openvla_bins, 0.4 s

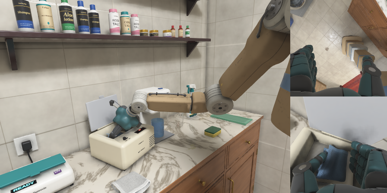R -152 181 933, -49 60 64, 38 -51 77, 79, tips 0 -54 180, 43 51 184, 14 51 184, -14 51 184, -43 51 184. L 92 61 -53, 6 97 22, 9 -23 97, 156, tips 0 97 180, 43 -93 183, 14 -93 183, -14 -93 183, -43 -93 183. Camera 1339, -5 -97 -23

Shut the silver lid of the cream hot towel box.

129 118 125 128 128 128 132 128 128 128 128 128 128 128 128 128 128 128 128 128 128 128 128 128 128 128 128 128 255 128 128 128 128 128 128 128 128 128 128 128 128 128 128 128
